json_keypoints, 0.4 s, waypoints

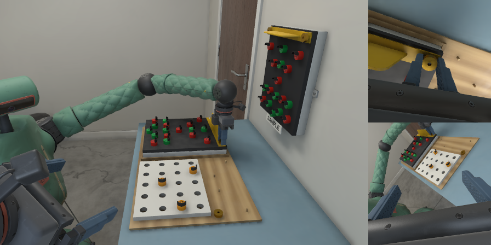R 493 -568 310, 43 81 -40, 73 -57 -37, 110. L 865 -5 73, 1 -1 -100, 9 -100 1, 25. Base. Camera 617 -886 561, 9 91 -41, 99 -10 1
{"right": {"points": [441.4, -665.1, 358.4, 445.2, -530.8, 334.7, 540.2, -605.0, 286.0]}, "left": {"points": [863.3, -4.1, 193.0, 866.7, -26.9, 73.2, 862.7, 17.5, 72.9]}, "base": [0.0, 0.0, 0.000]}

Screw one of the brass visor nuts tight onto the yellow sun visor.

{"right": {"points": [441.5, -665.1, 358.3, 445.3, -530.7, 334.6, 540.3, -604.9, 285.9]}, "left": {"points": [862.1, -4.1, 191.4, 855.3, -23.5, 71.4, 870.5, 15.2, 71.4]}, "base": [0.0, 0.1, 0.000]}
